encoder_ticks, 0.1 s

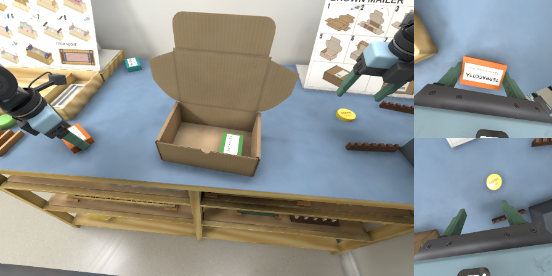R joints 143 49 -107 84 96 -81 41, 619 -348 1002, 24 -2 -97, -13 -99 -2, 79. L joints 135 74 -109 107 94 -71 -5, 504 398 895, 20 -14 -97, -59 -80 0, 85. Torso joints 368. Base. Camera 206 7 1267, 66 5 -75, 8 -100 0
3675,2609,826,3003,3143,1129,2515,79,3587,2891,812,3265,3116,1238,1996,85,368,0,0,2048

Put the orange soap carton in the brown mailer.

3651,2597,837,2902,3143,1130,2428,79,3588,2892,812,3265,3117,1237,1995,83,368,0,0,2048
